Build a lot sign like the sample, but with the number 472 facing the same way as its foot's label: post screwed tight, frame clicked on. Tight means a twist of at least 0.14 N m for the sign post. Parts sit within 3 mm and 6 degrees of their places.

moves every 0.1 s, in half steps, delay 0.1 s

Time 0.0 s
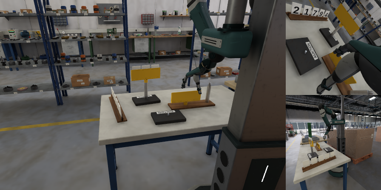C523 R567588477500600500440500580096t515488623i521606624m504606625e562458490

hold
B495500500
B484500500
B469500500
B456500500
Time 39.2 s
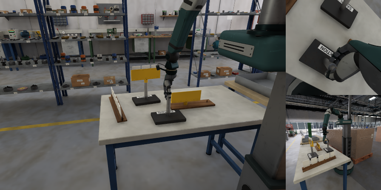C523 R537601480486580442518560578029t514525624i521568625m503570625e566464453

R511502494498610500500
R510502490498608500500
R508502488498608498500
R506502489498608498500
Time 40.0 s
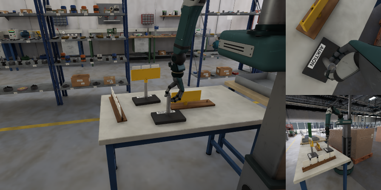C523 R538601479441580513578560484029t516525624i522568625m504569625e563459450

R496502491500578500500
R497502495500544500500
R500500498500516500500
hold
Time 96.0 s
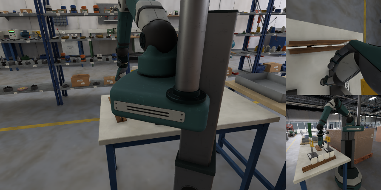C523 R466600509554584496419553526022t514504625i520540615m505542612e484469459

R414540518516420497500
R420538516516426497500
R437534513514442497500
R459528508510458498500
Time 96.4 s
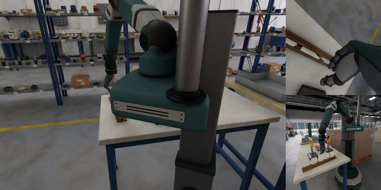C523 R452607514551582528417555492022t514504625i520540615m505542612e474477459

R480516504506478499500
hold
R500500498
hold
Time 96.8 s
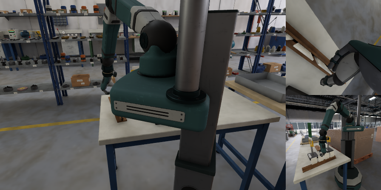C523 R449609515548580535418555485022t514504625i520540615m505542612e473479459

hold
hold
R500508500
R498520500
R498528500
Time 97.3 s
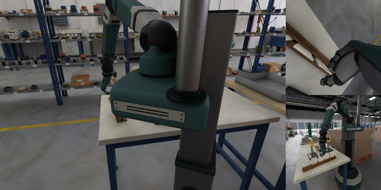C523 R449611515548581535418555486022t514504625i520540615m505542612e472481459

R500532500
R502528502
R504520501
hold
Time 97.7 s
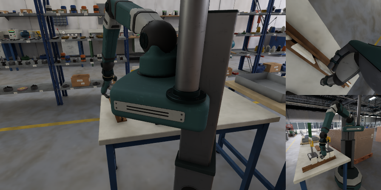C523 R449617515548580535418555486022t514504625i520540615m505542612e472486461

R500502500
hold
hold
Rt499513500i500501501
Rt497510501
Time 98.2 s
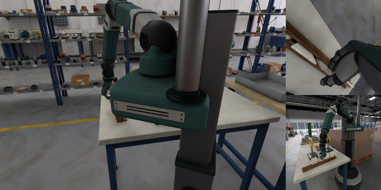C523 R449617515548580535418555486017t514510625i520541615m505542612e472486461

Rt497509501
Rt498507501
Rt500509500
Rt501510500
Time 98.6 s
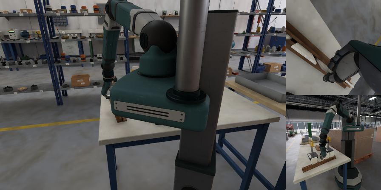C523 R449617515548580535418555486007t512520626i520541616m505542612e472486461

Rt502510499
Rt502509499
Rt502510499
Ri500499500
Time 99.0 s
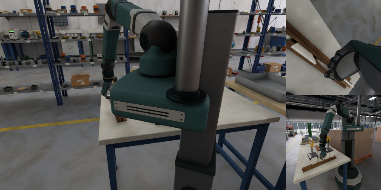C523 R449617515548580535418555486003t513525625i520542616m505542612e472486461

R502502500i500498500m500499500
Rt501508499i500497499m500498499
R502502500500498500500i500496498m500497499
R496500499
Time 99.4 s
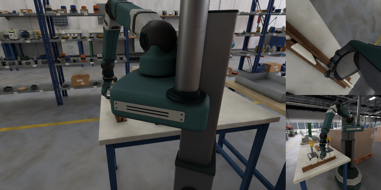C523 R449617515548580535418555485003t513524626i521543617m505541612e472485461

R491496496500498500500
R489492496500496500500
R487488497
R485486495500496500500
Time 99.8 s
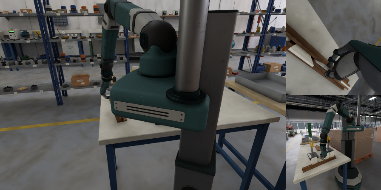C523 R446615514547580536418555483001t513525626i522542617m505541612e470485460

R484484493m500500499
R489476496500498500500
R493472497t500507499m500501499
R496480499m500500498
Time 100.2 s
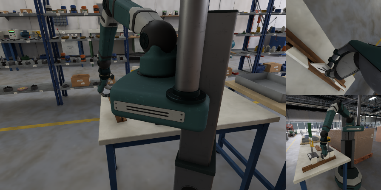C523 R444611513546580537419555482000t513527626i522541617m505542612e470481458

Rt499506499m500499498
Rm500496497
hold
R500496500500502500500
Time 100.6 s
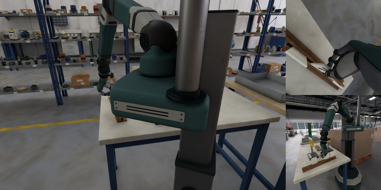C523 R444610513546580537418555482000t512527626i522541616m505542611e470480458

R495482503496514501500
R489466508492532502500
R490452510489550504500
R498444509487564505500
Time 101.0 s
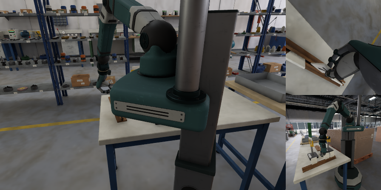C523 R442602514552584517415552503000t512526626i522541616m505542611e471478457

R509442506484572503500
R519444504484576503500
R531448500486576501500
R538450498488576500500
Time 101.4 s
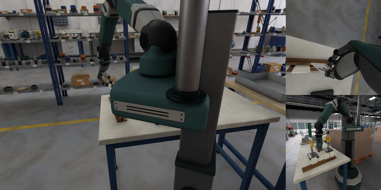C523 R447590513549584478428553544000t512526626i522541616m505542611e475473457

R548454494488576500500
R553454491489576498500
R557456488489576498500
R563458487489576498500
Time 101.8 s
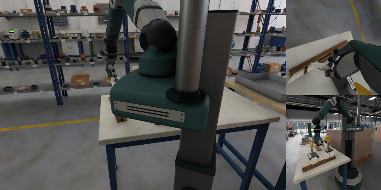C523 R458580509527581448463558572000t512526626i522541616m505542611e483465455

R566460484489578496500
R570462482491578496500
R571464479491576496500
R573464477491574494500
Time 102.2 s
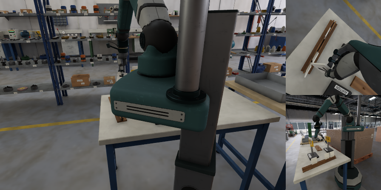C523 R471572505498578437504563577000t512526626i522541616m505542611e494456452

R573464477491576494500
R572466475491576494500
R574468473490576492500
R574468471492576491500
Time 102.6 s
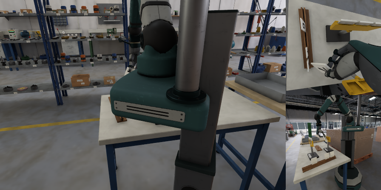C523 R486565500466575443549566557000t512526626i522541616m505542611e503448445

R573468469492576491500
R573470469490574490500
R569472470490574490500
R567472470489574488500
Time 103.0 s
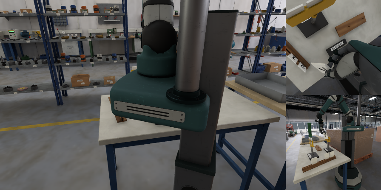C523 R502558494443575466575564516000t512526626i522541616m505542611e512441437

R565472466489574488500
R563474467489574488500
R561476467489574486500
R557478468487576486500
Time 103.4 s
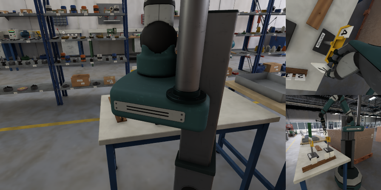C523 R519552486440580498573555460000t512526626i522541616m505542611e517436429

R553478469487574484500
R549480472487574484500
R545482472484574483500
R540486474484572481500
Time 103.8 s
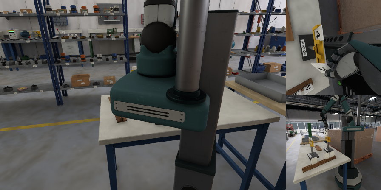C523 R530548481453586518549542424000t512526626i522541616m505542611e521434424

R532494477484568481500
R523502481484564481500
R510514488486550482500
R501522494489534486500
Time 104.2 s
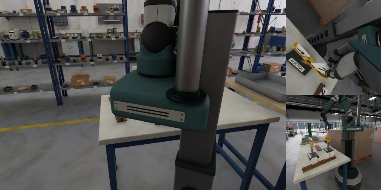C523 R537549477476594525513528405000t512526626i522541616m505542611e522435424

R498514498493518493500
hold
R500500500500500500500
hold
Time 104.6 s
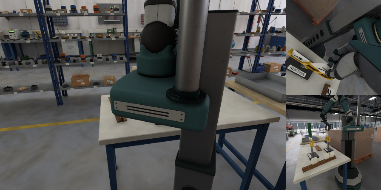C523 R537551476481595523506525403000t512526626i522541616m505542611e522436426

hold
R502504500500498502500
R504508499501494504500
R504510501501492504500
R504512501499494504500
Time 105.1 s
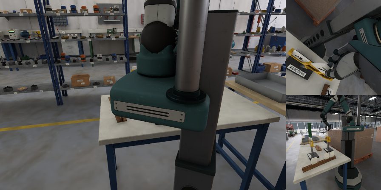C523 R537552476478595523509525404000t512526626i522541616m505542611e523436427

R504512499499496504500
R502512500500496502500
R502510498
R501508496500500500500
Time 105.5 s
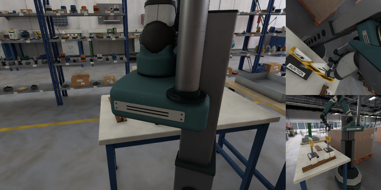C523 R538555476476595522511525404000t512526626i522541616m505542611e524437429

R500508498
R500510500
R500508500
R500506500
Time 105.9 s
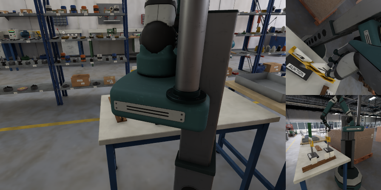C523 R538557476476595522511525404000t512526626i522541616m505542611e525438430

R500506500
R500506500
hold
hold
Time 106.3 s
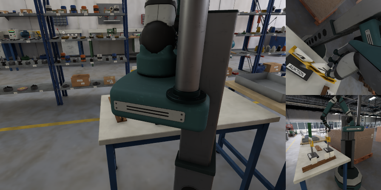C523 R538558476476595522511525404000t512526626i522541616m505542611e525438431

hold
R500510500
R500522500
R500532500
